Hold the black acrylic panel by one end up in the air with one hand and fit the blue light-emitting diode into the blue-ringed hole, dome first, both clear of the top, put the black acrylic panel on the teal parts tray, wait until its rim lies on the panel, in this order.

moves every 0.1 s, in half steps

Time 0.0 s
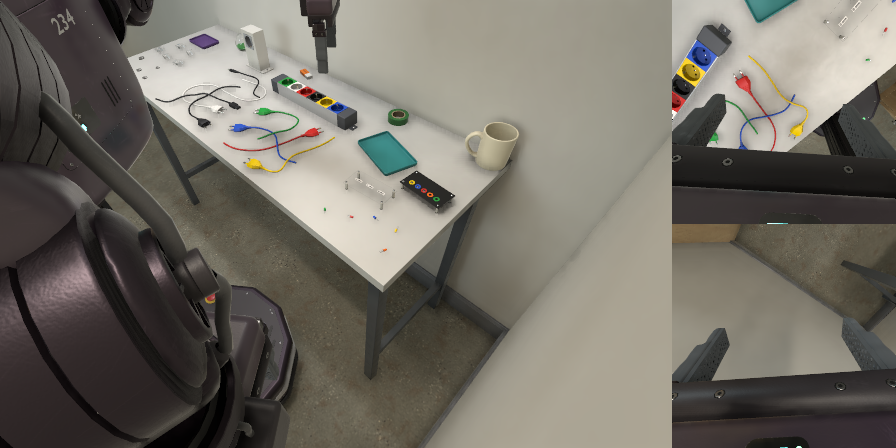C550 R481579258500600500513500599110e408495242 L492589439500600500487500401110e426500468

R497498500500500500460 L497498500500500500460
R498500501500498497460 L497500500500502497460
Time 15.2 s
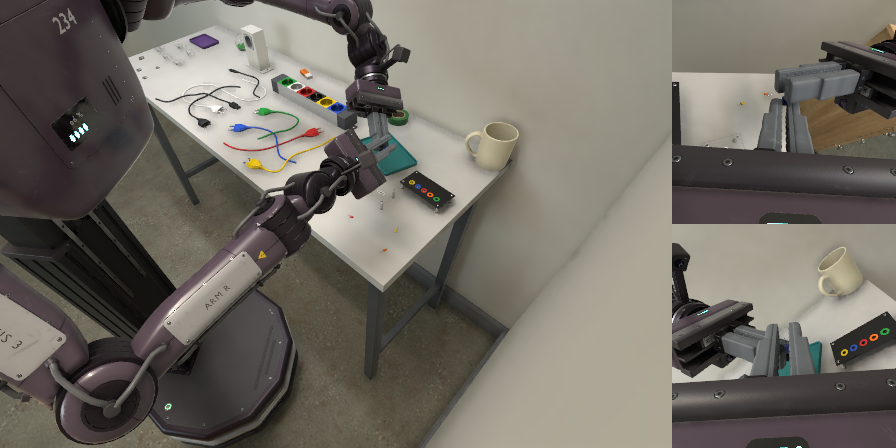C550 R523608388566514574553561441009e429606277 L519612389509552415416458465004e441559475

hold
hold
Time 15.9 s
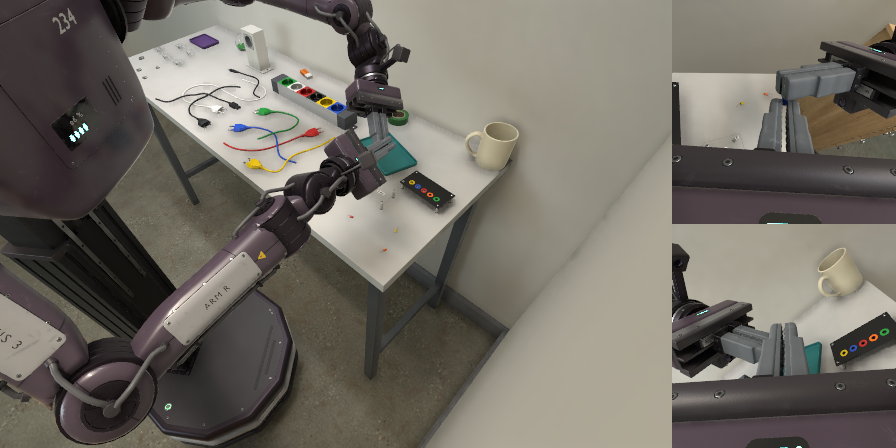C550 R523608388567513573553561441002e429606277 L518612389509552415416459465004e441559475

hold
hold
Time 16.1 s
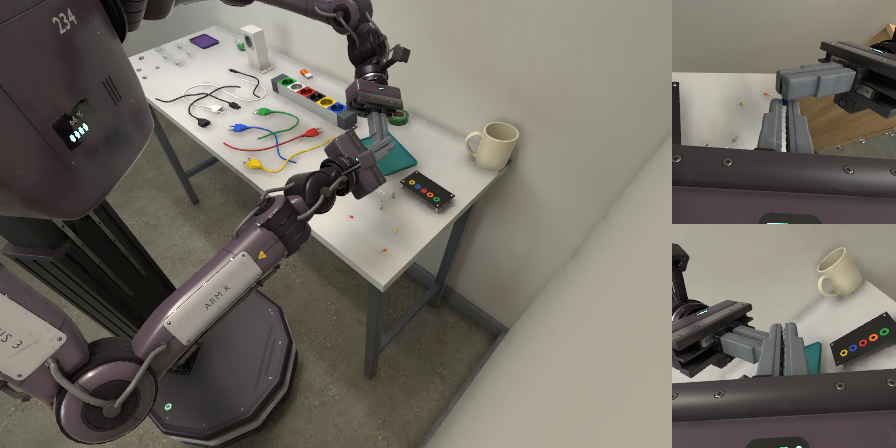C550 R523608388567513573553561441002e429606277 L518612390509552415416458465004e441559475

hold
hold
L498498497500500500512
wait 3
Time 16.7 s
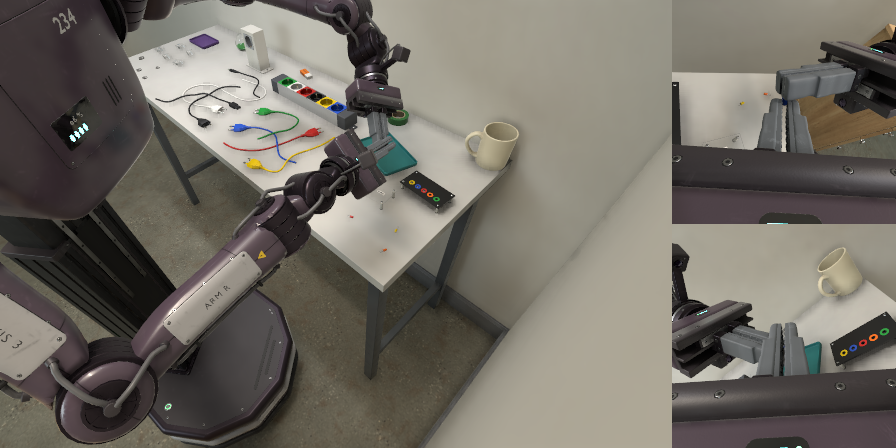C550 R523608388567513573553561441002e429606277 L518612389509552415416458465006e441559475

hold
hold
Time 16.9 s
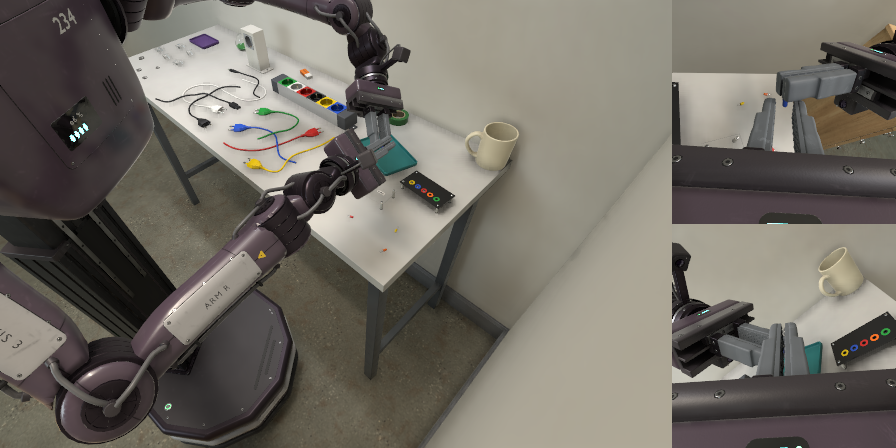C550 R522608389566513574553561441002e429606277 L518612389509552415416458465016e441559475

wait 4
L496498498
L495500497
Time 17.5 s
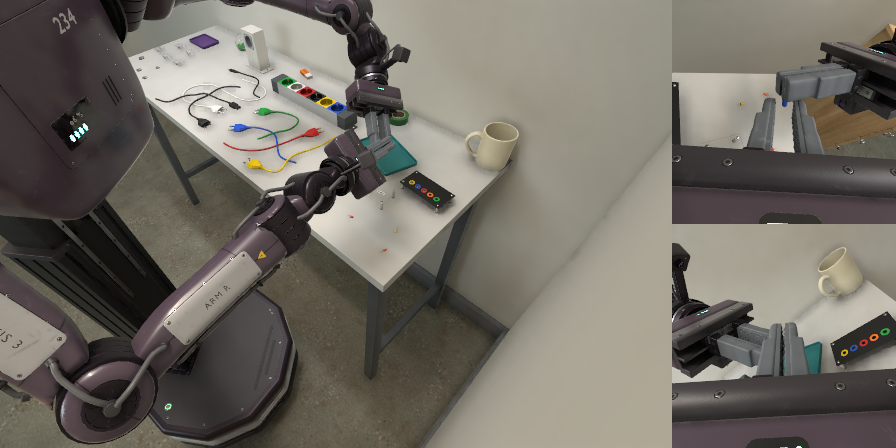C550 R523608389566513574553561441002e429606277 L518612389509552415416458465016e441559475

hold
hold
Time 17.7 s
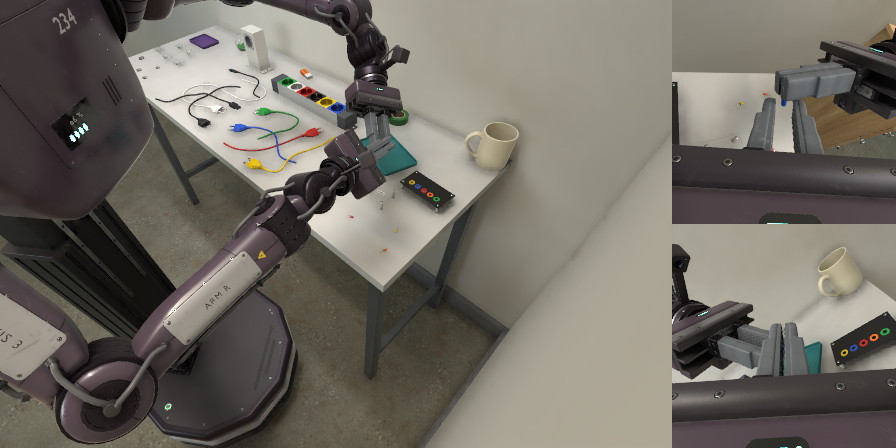C550 R523608388566513574553561441002e429606277 L518613389509552415416458465016e440559475

hold
L495498504
L493498511
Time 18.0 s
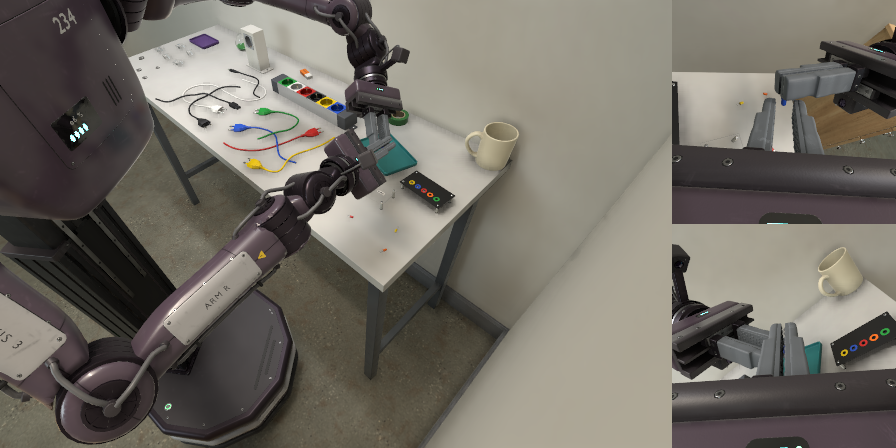C550 R523608388566513573553561441002e429606277 L518613390509552415416458465016e440559476

L491498520503500500500
L490500529506500501500
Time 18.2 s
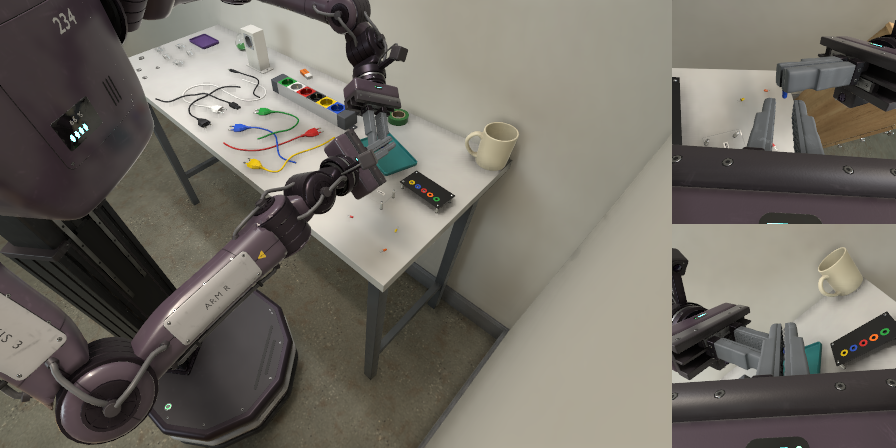C550 R523608388566513574553561441002e429606277 L517613392509553416416458465016e439558476

R498498497499500498500 L493506536511500501500
R498498497496500495500 L500512538517498502540
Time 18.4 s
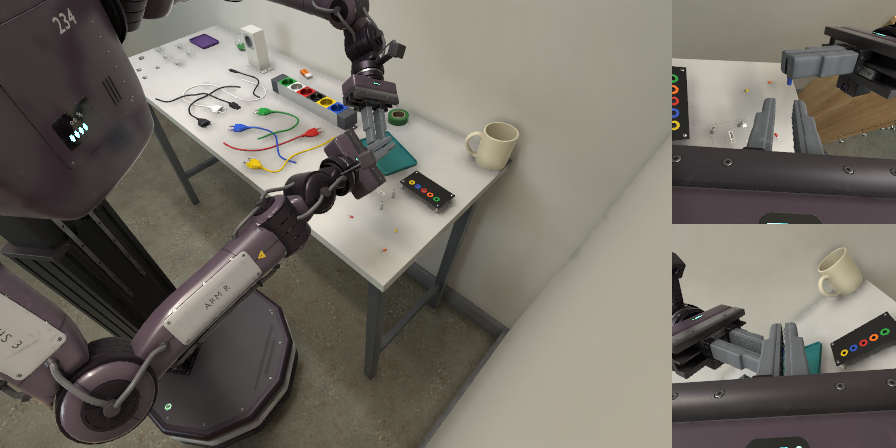C550 R522608388567513573553561441002e429606277 L517613396509556418416460463016e438557477

R496498495495500491500 L516520530524498504540
R495498494493500488500 L533524519529498505540
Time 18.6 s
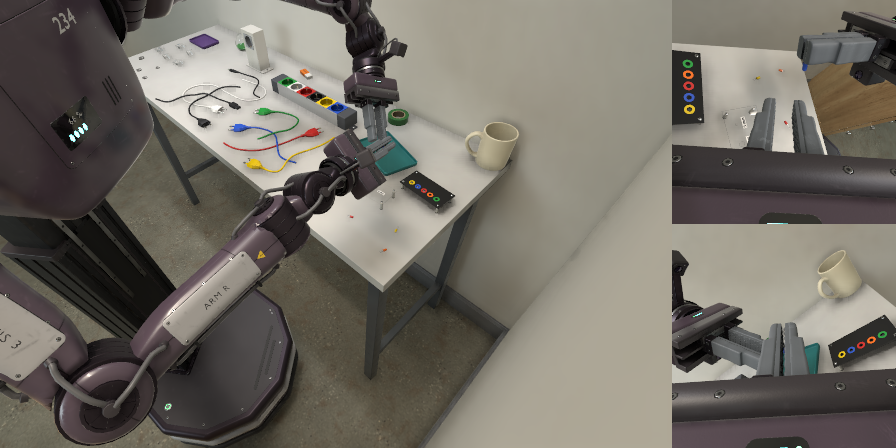C550 R522608388567513573555558440002e429606277 L518616400509563423417462459016e440557476

R495500491489502483500 L547528504535498505540
R494498489485502478500 L553530493535498505540
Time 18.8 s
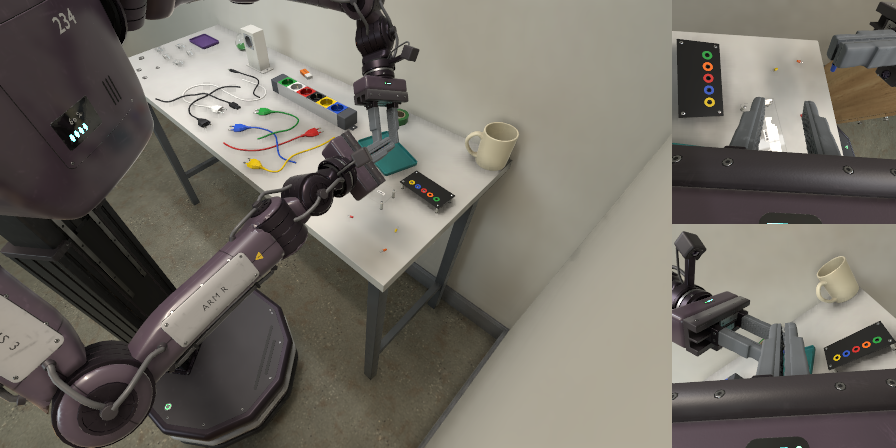C550 R522608387568512572558552437002e429605276 L524619401508572432418466454043e447558472

R491498489484502477500 L556530486535498505537
R491500489484502477500 L555530482535498505500
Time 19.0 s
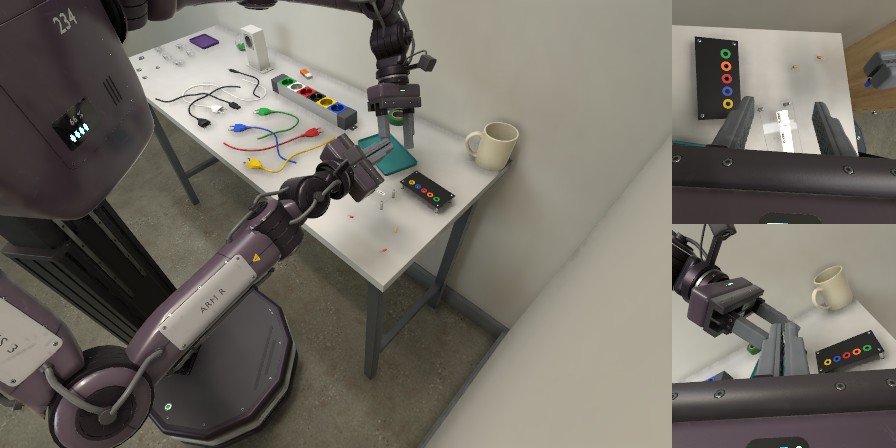C550 R522608387569511571561545434002e429605274 L529622400507579439419469450056e455559466

R491498489483502475500 L552530479537498504500
R491498489483502475500 L551532477537498504500e576474416
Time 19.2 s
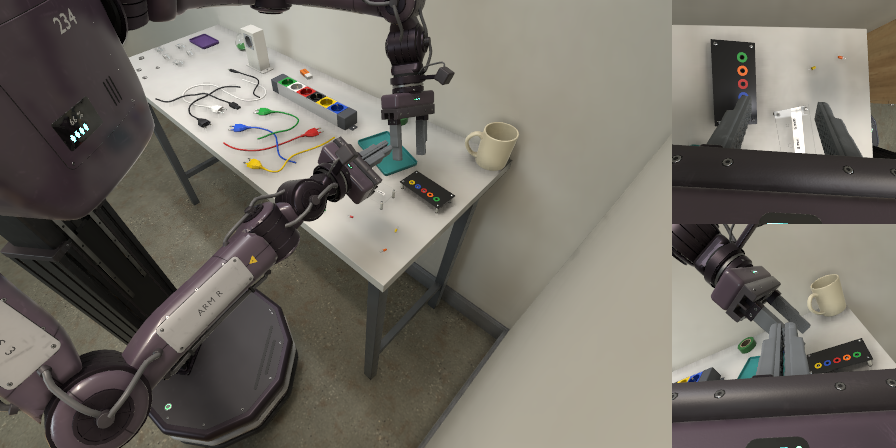C550 R521608386571509570564535431002e429605273 L535625398506586450420474446061e464559457

R493498491484502477500 L551534477535496505500e573462406
R493498491484502477500 L549534479535496505500e571464390
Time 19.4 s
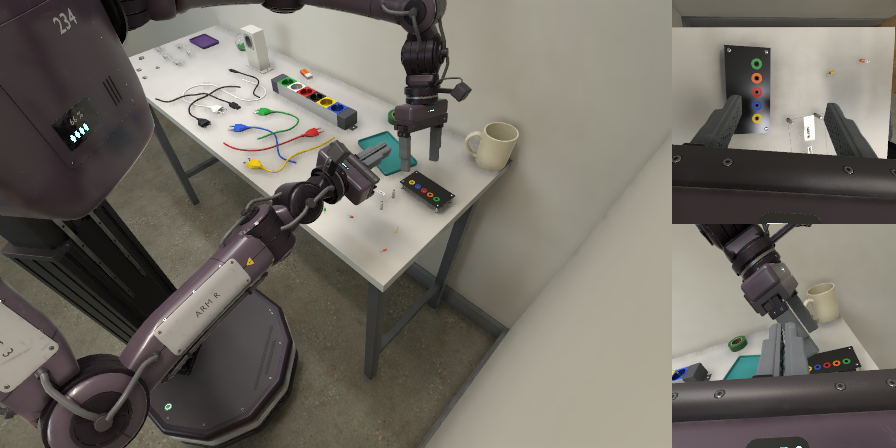C550 R520608385572507569566524429002e429604272 L541629396504592462421480442080e472554448

R491500489483502475500 L546538481537498504500e560474373
R491498489484502477500 L543540484535498503500
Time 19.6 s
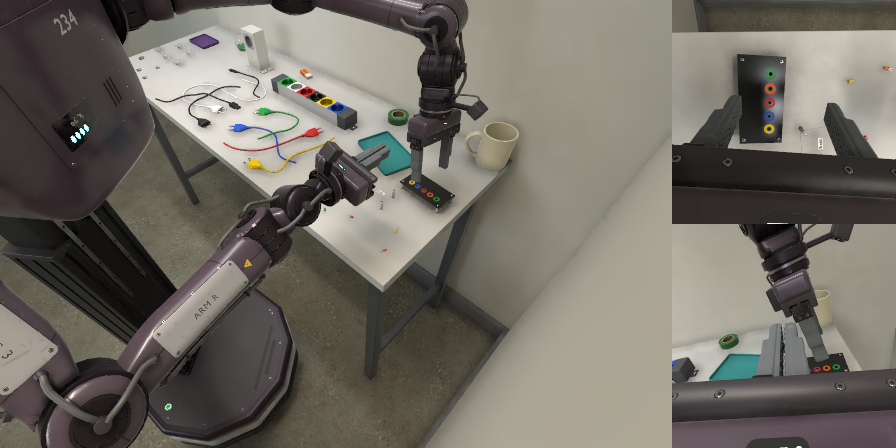C550 R520608383573504568567510427002e429604271 L548635393502597478422488439080e479551435

R492498493488502482500 L530534486528498503500
R495498494490502485500 L514536492521498504500
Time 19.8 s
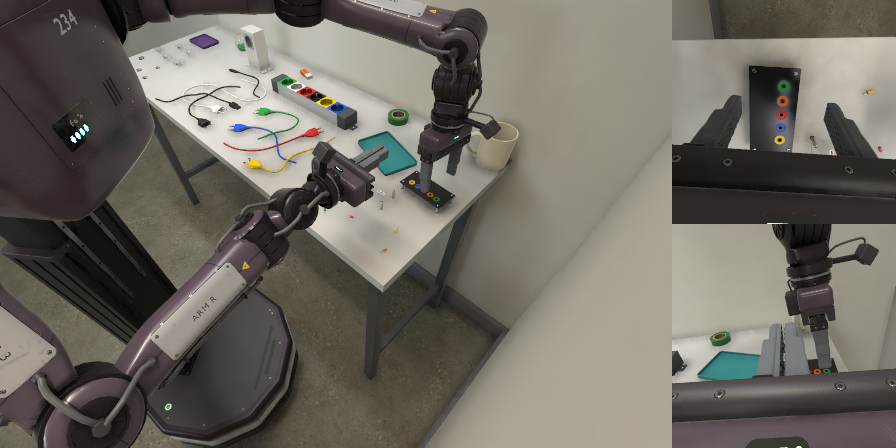C550 R519608383574503567567503426002e429604270 L551638392501599487422492437080e482552420

R493498495493502488500 L508528494517498502500e499524368
R495498497495500491500 L505518493514498499500e493522398
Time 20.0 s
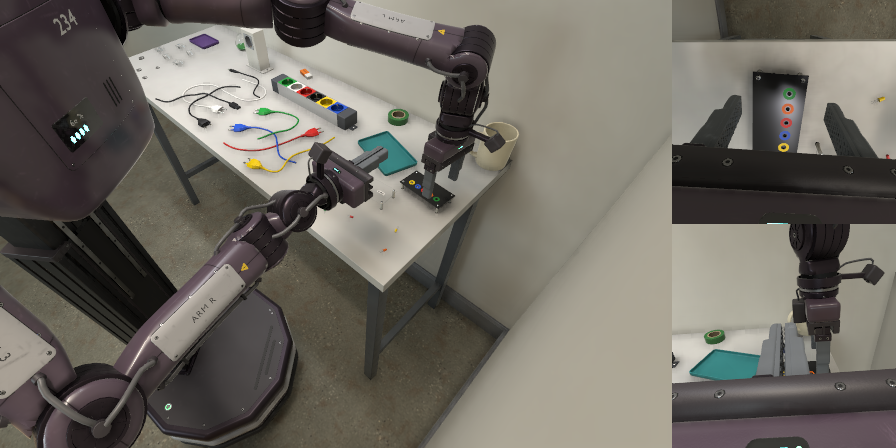C550 R519608382575501567567496426002e429604270 L554643392499600495423496436080e483554406

R495498497495500494500 L505506493510500497500e491520438
Le494514474
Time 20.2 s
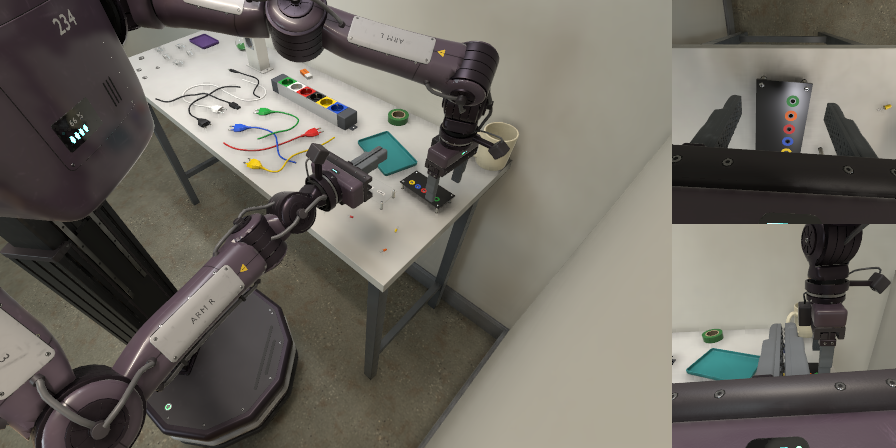C550 R519608382574500567567494426002e429603270 L555643391500600499423499436080e482556398

hold
hold
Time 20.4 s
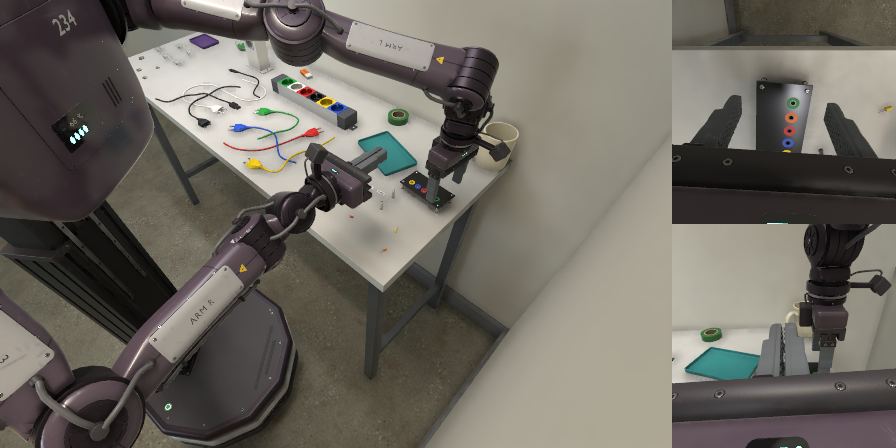C550 R518608381575500567566492426002e429603269 L555644390500600500423500436080e481556398

hold
hold
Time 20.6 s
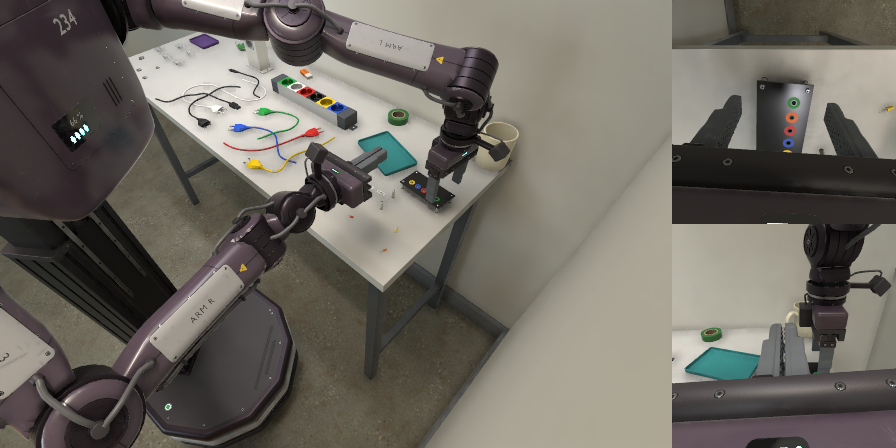C550 R518608382575500567566492426002e429603269 L555644391500600500423500436080e481556398

hold
L491502502
L491510502
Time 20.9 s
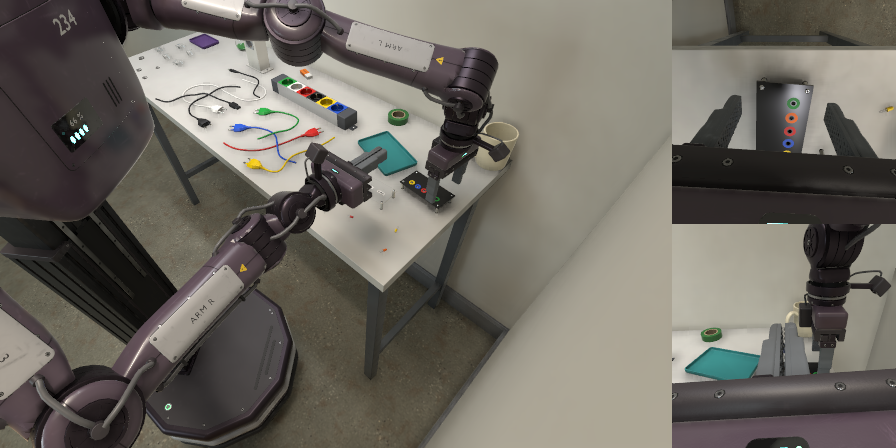C550 R518608381575500567566492426002e429603269 L555644391500600500423500436080e481557398

L490518500e499506506
L492526499e500510503
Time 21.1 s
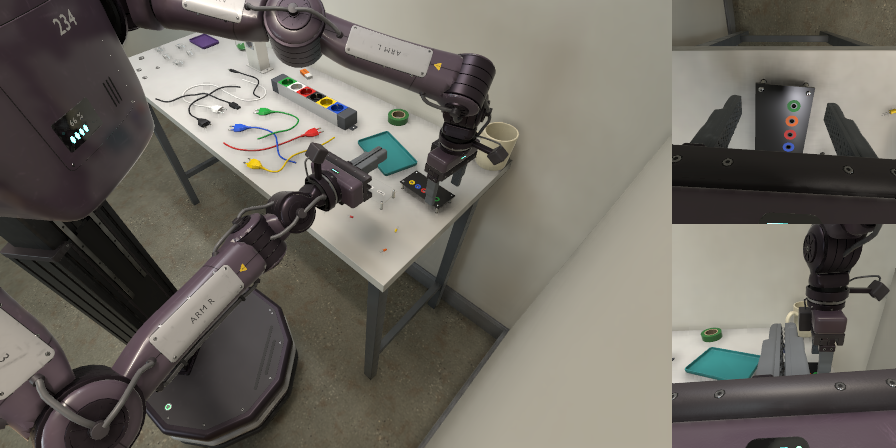C550 R518608382575500567566492426002e429603269 L555646391500600500423500436080e481557398

L493528501502500499500e496516495
L492526499e496516495
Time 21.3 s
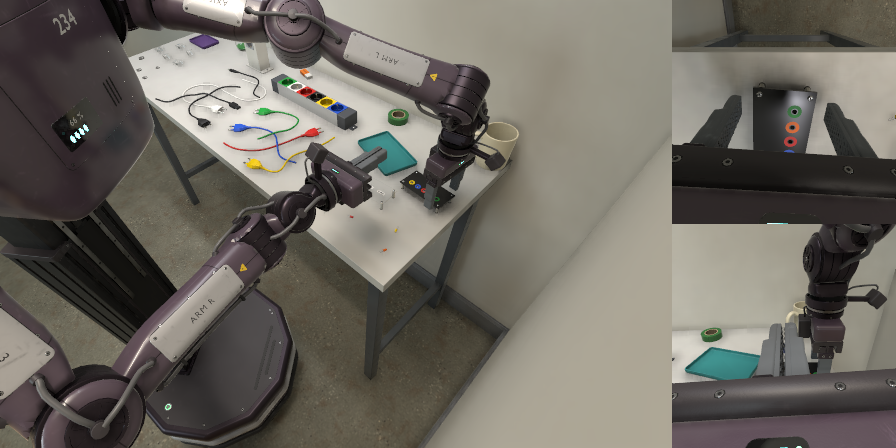C550 R518608382575500567566492426002e429603269 L555650391500600500423500436080e481559398

L493516501e498508501
L493508501e500504503
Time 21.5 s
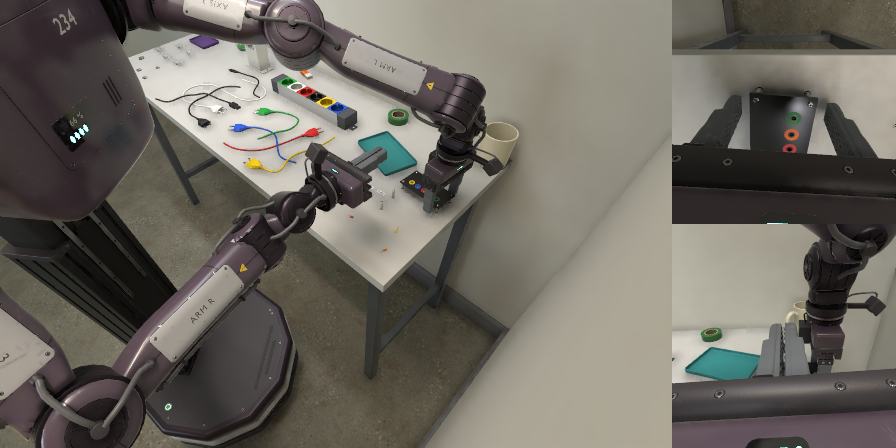C550 R518608382575500567566492426002e429603270 L555653391500600500423500436080e481559399

L493502501e500502500
Le499504498
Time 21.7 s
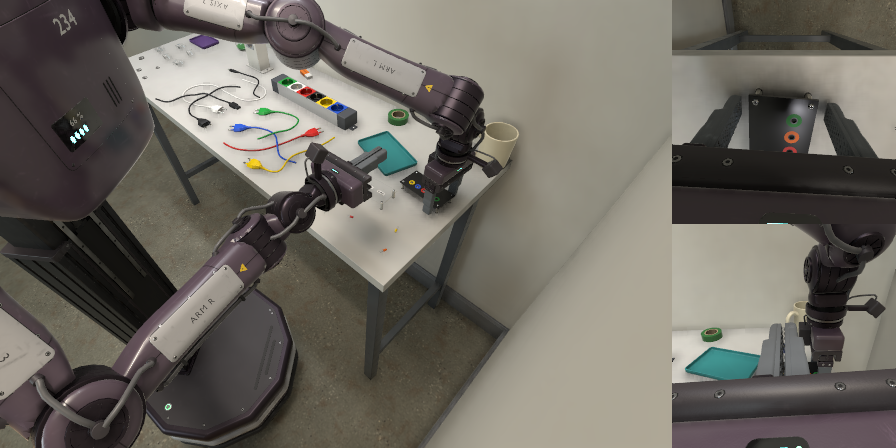C550 R518608382575500567566492426002e429603269 L555654391500600500423500436080e481559399

hold
L493496501
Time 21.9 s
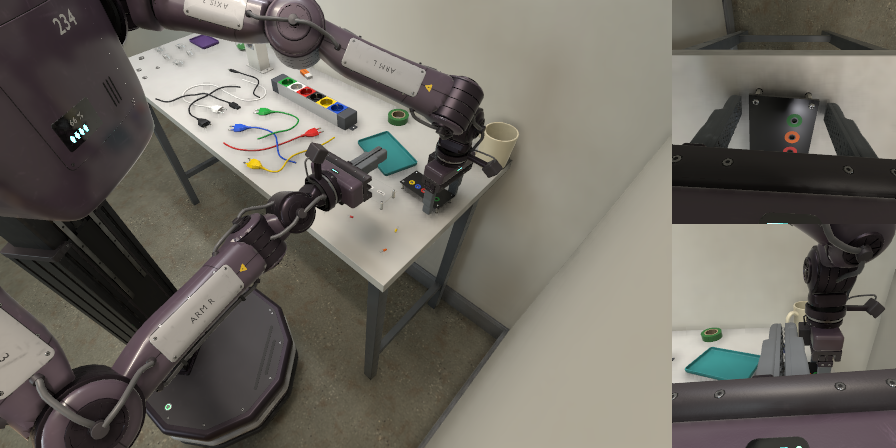C550 R518608382575500567566492426002e429603269 L555654391500600500423500436080e481559399

hold
hold
L493496501500500500460
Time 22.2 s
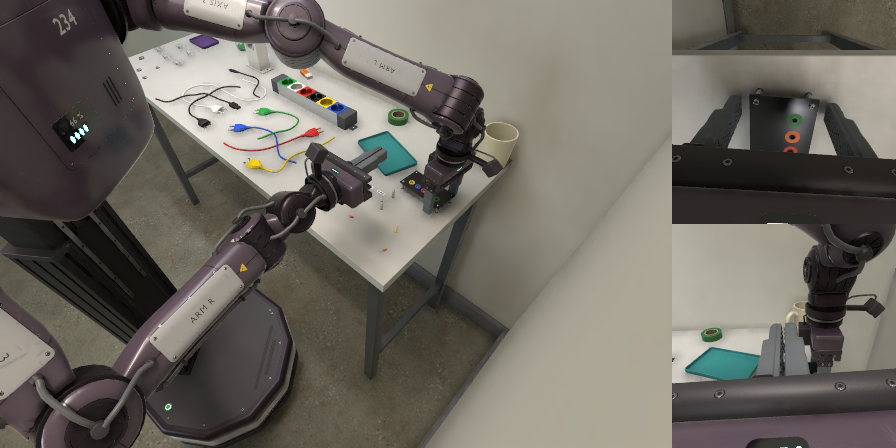C550 R518608382575500567566492426002e429603269 L555653391500600500423500436080e481559399

L493496501500500500460
L493498501500500500460
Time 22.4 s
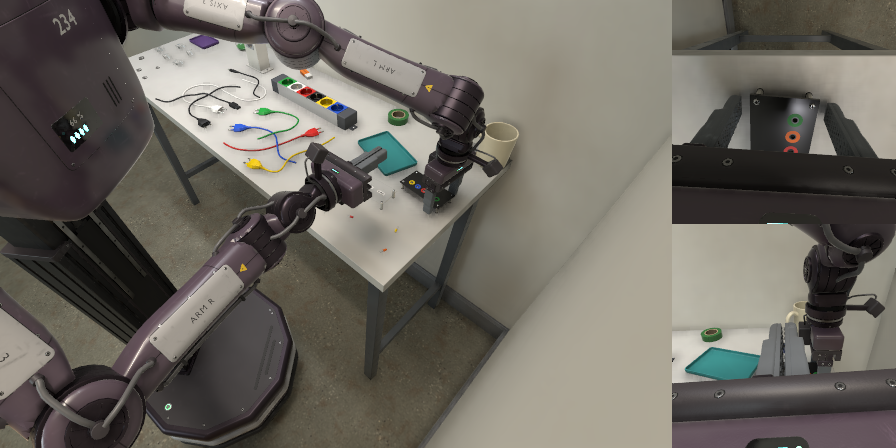C550 R518608382575500567566492426002e429603269 L555653391500600500423500436080e481559399

hold
hold
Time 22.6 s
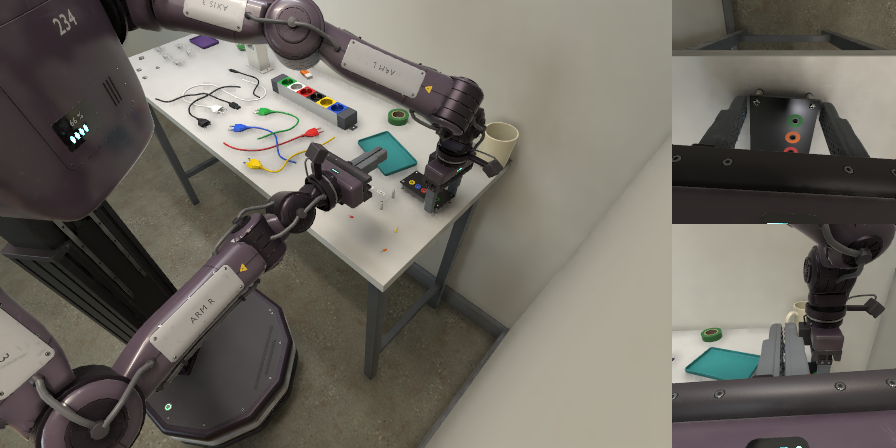C550 R518608382575500567566492426002e429603269 L555654391500600500423500436070e481560399

L493496501500500500460
L493496501500500500460
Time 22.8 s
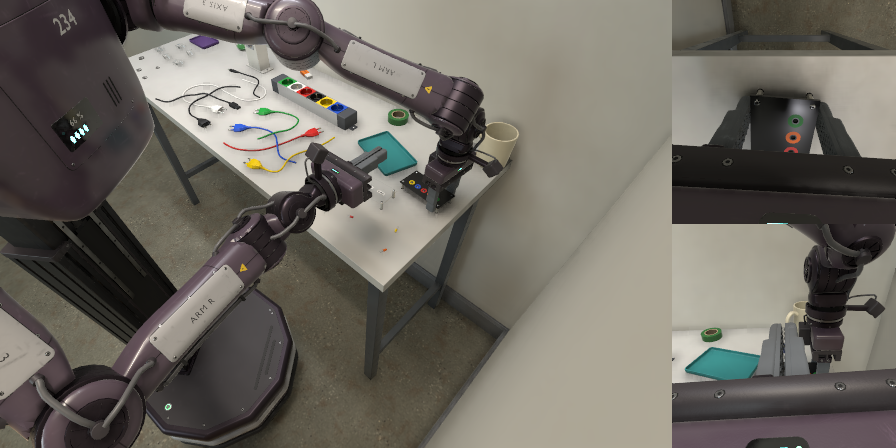C550 R518608382575500567566492426002e429603269 L555654391500600500423500436059e481560398

L493496501500500500490
L491496502500500500490
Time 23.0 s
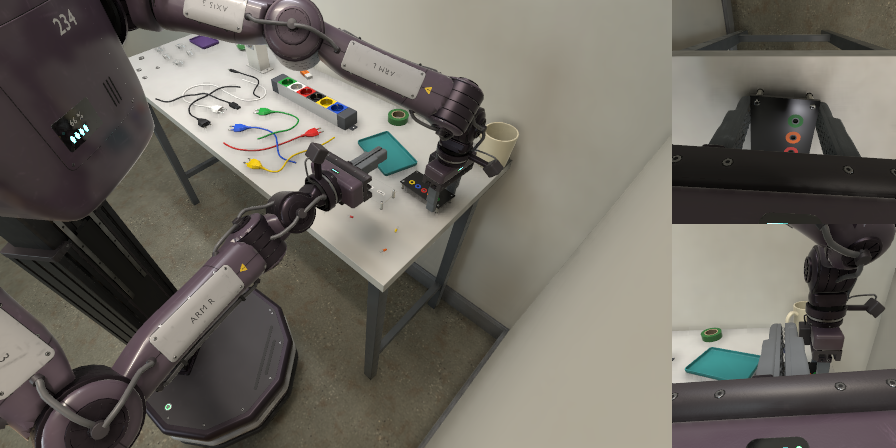C550 R518608382575500567566492426002e429603269 L555653391500600500423500436059e481560398

L490496500500500500490
L493496501
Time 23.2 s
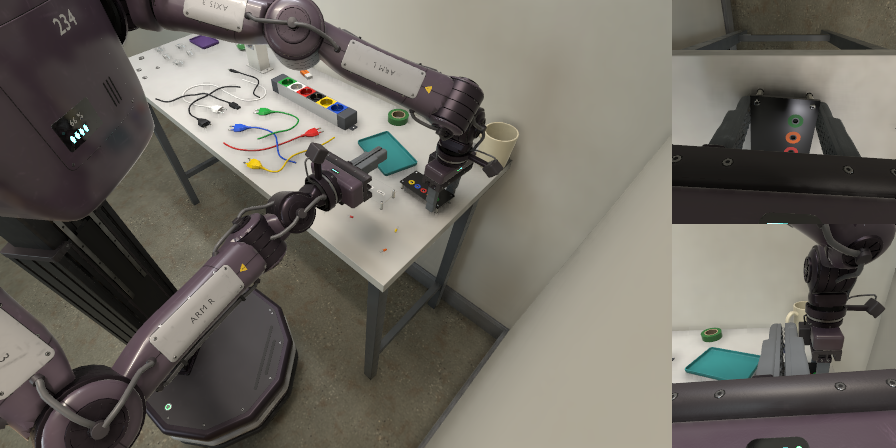C550 R518608382575500567566492426002e429603269 L555653391499600500423500436059e481560398

hold
hold
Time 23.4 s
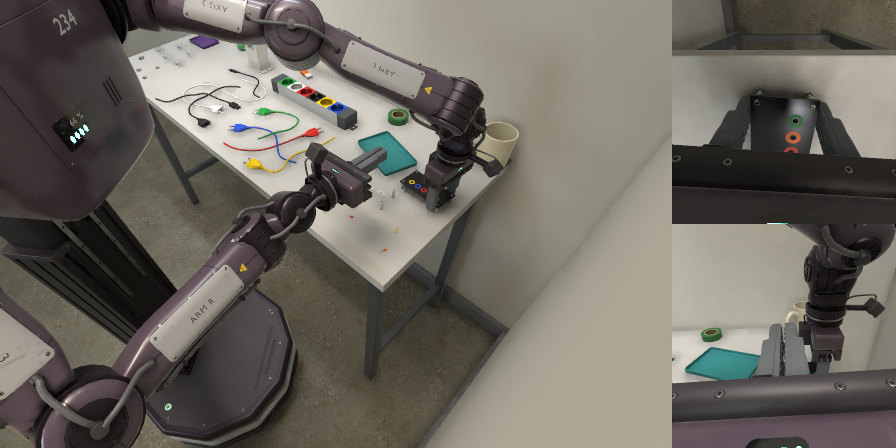C550 R518608382575500567566492426002e429603269 L555653391499600500423500436059e481560398

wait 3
L493490501
L491482502
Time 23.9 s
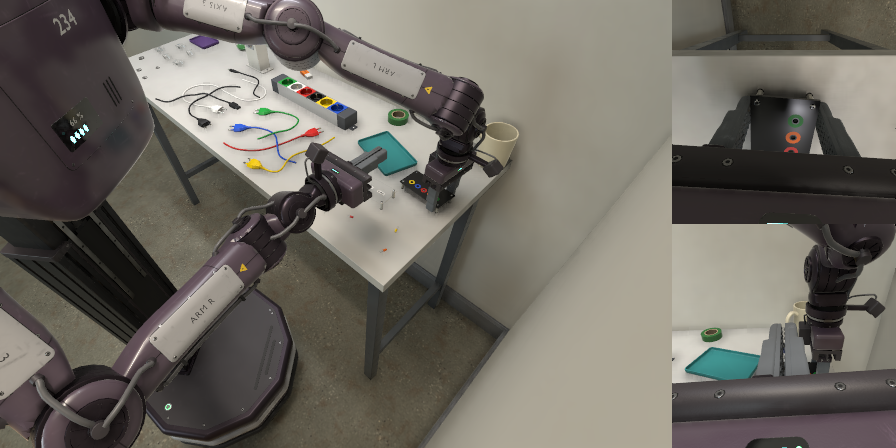C550 R518608382575500567566492426002e429603269 L555653391499600500423500436059e481559398

L490468503499498498500
L485456504
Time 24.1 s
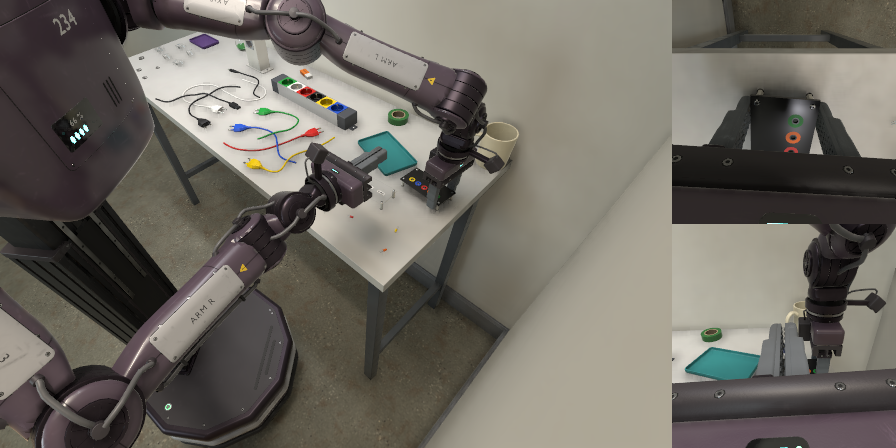C550 R518608382575500567566492426002e429603269 L555651391500600500423500436059e482556401

L474442506499498498500
L464432506497498500500
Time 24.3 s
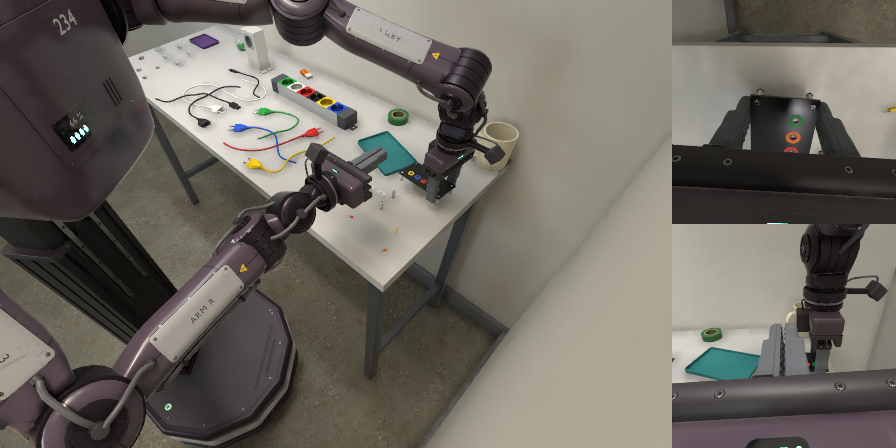C550 R518608381575500567566492426002e429603269 L554646391501600500424500435059e483550410

L451426509496498498500
L439430510495498497500
